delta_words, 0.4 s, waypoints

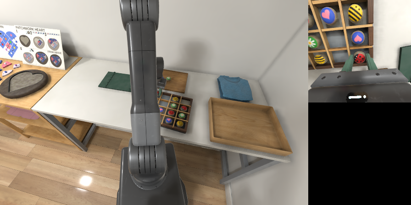R 17 649 620, 0 100 0, -95 0 32, 38. Base. Camera 1512, 0 77 64, 100 0 0

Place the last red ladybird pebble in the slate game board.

R down 3 tipaway 0 open 15 B500500500
